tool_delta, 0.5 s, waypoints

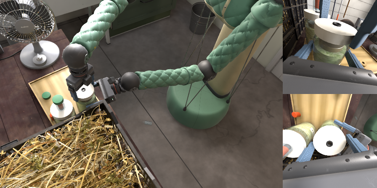R -192 827 577, 0 100 0, 52 0 85, 95. L -189 887 579, -92 18 -34, -35 1 94, 91. Base. Camera 1771, 5 82 57, 100 -6 0

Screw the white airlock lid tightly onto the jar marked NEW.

R501499499500500376500 L500500500500500500486 B500500500
